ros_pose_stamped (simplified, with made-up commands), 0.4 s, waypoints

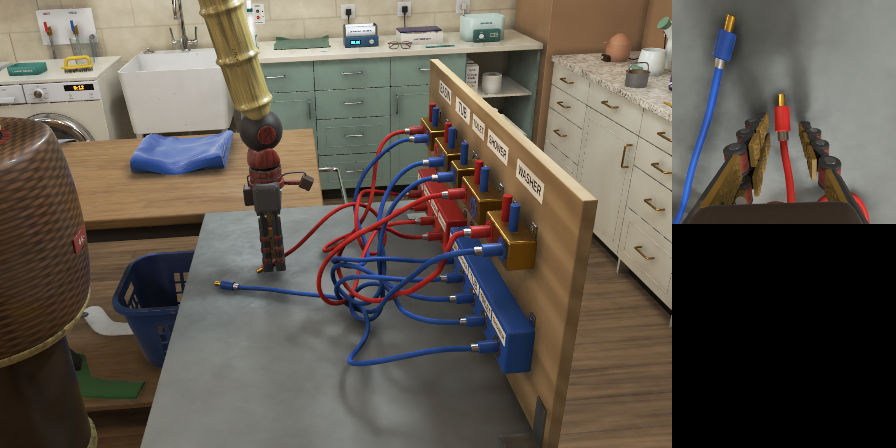R 531 158 36, 1 0 -100, 1 100 0, 34. Base. Camera 593 -995 664, 5 90 -44, 100 -8 -4
pose: {position: {x: 0.5305, y: 0.1583, z: 0.0364}, orientation: {x: 0.006, y: 1.000, z: 0.001, w: 0.006}}
gripper: {position: 0.0342}
base: {forward: 0.0000, left: 0.0000, turn_left: 0.000}

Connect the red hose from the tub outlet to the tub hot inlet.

pose: {position: {x: 0.5304, y: 0.1581, z: 0.0365}, orientation: {x: 0.006, y: 1.000, z: 0.001, w: 0.007}}
gripper: {position: 0.0003}
